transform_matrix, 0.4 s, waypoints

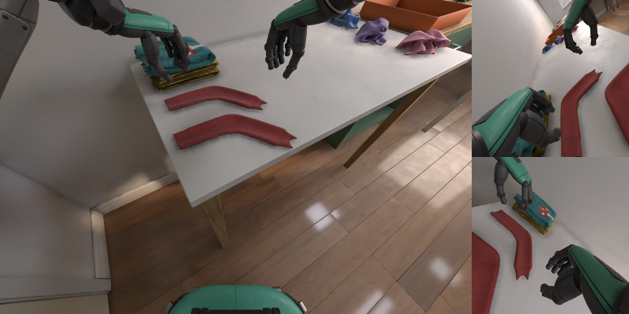R 639 -102 899, 6 2 -100, 83 55 6, 30, tips 15 25 124, 21 69 125, 4 69 125, -12 70 122, -28 72 109. L 647 141 888, 16 -11 -98, -76 62 -19, 34, tips 15 -22 125, 21 -70 126, 4 -72 125, -12 -70 121, -28 -73 109. Base. Head 0 32. Camera 245 0 1087, 59 0 -80, 0 -100 0
right matrix: -0.554 0.831 0.058 0.639 0.832 0.554 0.019 -0.102 -0.016 0.059 -0.998 0.899; gripper: 0.030; thumb: 0.015 0.025 0.124; index: 0.021 0.069 0.125; middle: 0.004 0.069 0.125; ring: -0.012 0.070 0.122; little: -0.028 0.072 0.109
left matrix: -0.633 -0.757 0.163 0.647 -0.774 0.624 -0.108 0.141 -0.020 -0.194 -0.981 0.888; gripper: 0.034; thumb: 0.015 -0.022 0.125; index: 0.021 -0.070 0.126; middle: 0.004 -0.072 0.125; ring: -0.012 -0.070 0.121; little: -0.028 -0.073 0.109
base: 0.000 0.000 0.000
head: -0.001 0.559

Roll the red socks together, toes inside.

right matrix: -0.687 0.726 0.030 0.641 0.726 0.687 0.011 -0.082 -0.013 0.029 -0.999 0.886; thumb: 0.015 0.025 0.125; index: 0.021 0.069 0.126
left matrix: -0.711 -0.697 0.096 0.646 -0.704 0.706 -0.082 0.149 -0.011 -0.126 -0.992 0.878; gripper: 0.023; thumb: 0.014 -0.024 0.124; index: 0.021 -0.069 0.125; middle: 0.003 -0.069 0.125; little: -0.027 -0.072 0.109
